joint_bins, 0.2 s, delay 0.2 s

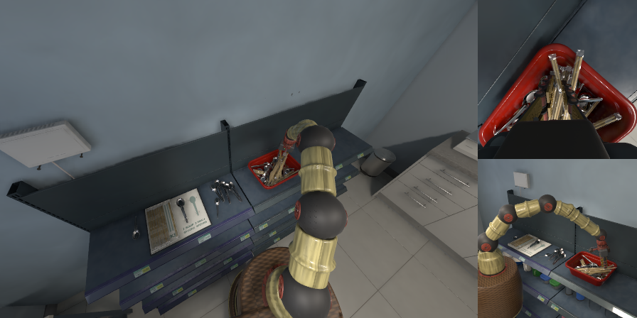R joints 23 41 27 62 6 37 2, 755 -281 96, 22 -2 -98, -48 -87 -9, 16. Torso joints 447. Base. Camera 59 172 957, 65 -13 -75, -20 -98 0

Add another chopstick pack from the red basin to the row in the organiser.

128 128 128 128 128 128 128 0 128 128 128 128
